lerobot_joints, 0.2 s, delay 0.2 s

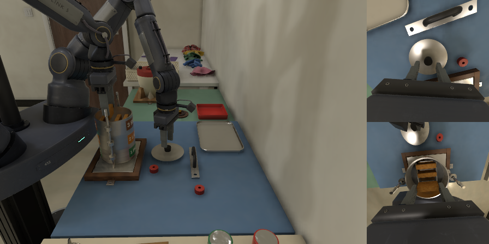R joints -71 40 -16 106 -1 53 38, 265 111 204, 0 0 -100, 33 -94 0, 56. L joints 5 40 3 112 -41 35 31, 424 210 56, -1 0 -100, -5 -100 0, 43. Torso joints 492. Base. Camera 704 -469 502, -27 85 -45, 95 31 1
{"right_j1.pos": -71.1, "right_j2.pos": 39.6, "right_j3.pos": -16.3, "right_j4.pos": 105.9, "right_j5.pos": -0.7, "right_j6.pos": 52.6, "right_j7.pos": 37.9, "right_grip.pos": 51, "left_j1.pos": 4.8, "left_j2.pos": 40.5, "left_j3.pos": 3.0, "left_j4.pos": 111.7, "left_j5.pos": -41.4, "left_j6.pos": 34.5, "left_j7.pos": 30.7, "left_grip.pos": 39, "t1.pos": 491.7, "forward.pos": 0.0, "left.pos": 0.0, "turn_left.pos": 0.0}

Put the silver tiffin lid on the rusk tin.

{"right_j1.pos": -70.0, "right_j2.pos": 43.1, "right_j3.pos": -15.6, "right_j4.pos": 107.8, "right_j5.pos": -0.4, "right_j6.pos": 47.1, "right_j7.pos": 37.6, "right_grip.pos": 49, "left_j1.pos": 3.8, "left_j2.pos": 44.4, "left_j3.pos": 0.5, "left_j4.pos": 111.3, "left_j5.pos": -43.6, "left_j6.pos": 30.9, "left_j7.pos": 33.0, "left_grip.pos": 35, "t1.pos": 491.8, "forward.pos": 0.0, "left.pos": 0.0, "turn_left.pos": 0.0}
